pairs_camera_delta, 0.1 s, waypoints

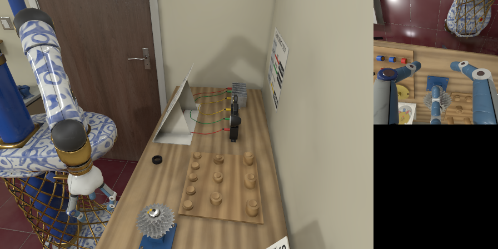R -266 235 700, 2 84 55, 54 -47 70, 68, tips 0 -42 147, 36 21 146, -36 21 147. Base. Camera 1553, -3 -84 -55

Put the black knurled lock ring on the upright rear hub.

position x=+10 y=-17 z=+25 rotation rx=+0.3 ry=+0.1 rz=+0.1 grip=-21 thumb thumb_x=+0 thumb_y=+10 thumb_z=-2 index index_x=-13 index_y=-8 index_z=-3 middle middle_x=+13 middle_y=-8 middle_z=-3 | base forward=+0 left=+0 turn_left=+0.0
